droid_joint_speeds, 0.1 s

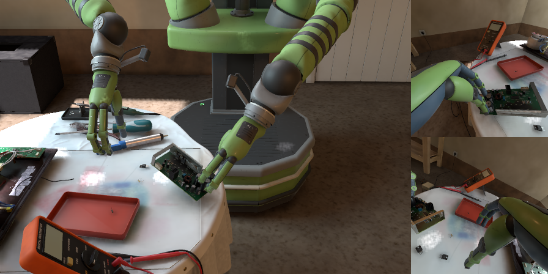R joints 42 62 58 90 -115 46 71, 791 -297 95, 11 8 -99, 98 -18 9, 79, tips 15 -9 147, 23 85 144, 6 85 144. L joints 3 87 45 40 -51 32 19, 867 -78 58, -11 -48 -87, -98 21 1, 23, tips 15 -20 147, 25 -56 146, 6 -61 144. Torso joints 276. Camera 1600 -34 604, -85 -6 -52, -6 100 -2

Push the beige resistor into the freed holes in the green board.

[-0.40, 0.19, -0.17, -0.36, 0.08, 0.39, 0.12, 0.48, -0.002, 0.013, 0.005, 0.000, -0.038, 0.002, 0.000, -0.037, 0.002, 0.00, 0.00, 0.00, 0.00, 0.00, 0.00, 0.00, 0.93, 0.000, 0.000, 0.000, 0.000, 0.000, 0.000, 0.000, 0.000, 0.000, 0.000]
